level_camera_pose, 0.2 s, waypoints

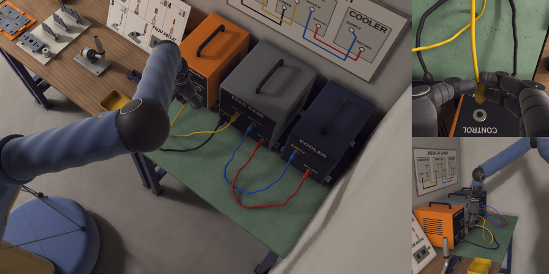R -80 1334 825, 9 99 11, -75 0 66, 6, tips 0 -17 158, 15 6 161, -15 16 161. Base. Camera 2281, -1 90 45, 100 1 0
R480834456509599511425500566006t500500500i500500500m500500500 B500500500

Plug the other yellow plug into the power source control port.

R481833457511599513426500567000t500510495i500491495m500489495
